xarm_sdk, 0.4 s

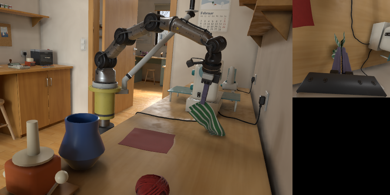R 451 313 139, -32 14 -94, -64 70 32, 3. Camera 1186 -254 341, -90 38 -22, 38 92 6
arm.set_servo_cartesian([451.4, 313.2, 139.2, 161.3, -7.8, -135.0])
arm.set_gripper_position(28)

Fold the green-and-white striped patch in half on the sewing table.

arm.set_servo_cartesian([469.8, 293.1, 123.7, 159.9, -4.7, -128.5])
arm.set_gripper_position(43)
